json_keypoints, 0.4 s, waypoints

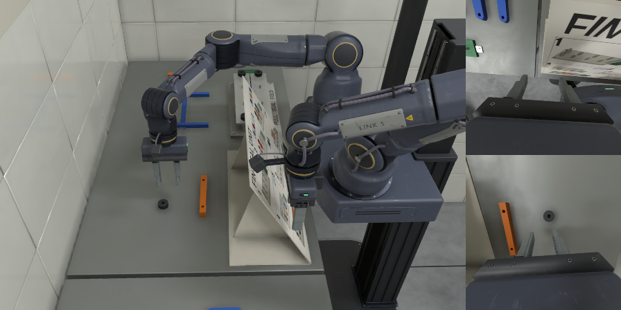R 547 103 924, -1 15 -99, 100 1 -1, 37. L 253 328 1043, 0 0 -100, 0 -100 0, 65. Base. Camera 405 976 1759, -2 -76 -65, -100 3 0
{"right": {"points": [548.3, 84.7, 1042.8, 518.4, 102.5, 924.4, 575.8, 103.3, 924.0]}, "left": {"points": [252.7, 328.4, 1163.1, 252.6, 285.9, 1043.2, 252.5, 370.4, 1043.0]}, "base": [0.0, 0.0, 0.000]}

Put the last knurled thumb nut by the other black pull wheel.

{"right": {"points": [571.2, 117.7, 1039.1, 538.0, 130.8, 921.0, 593.6, 144.7, 920.8]}, "left": {"points": [252.6, 328.3, 1162.9, 252.3, 285.8, 1043.0, 252.2, 370.3, 1042.8]}, "base": [-0.1, -0.1, 0.000]}
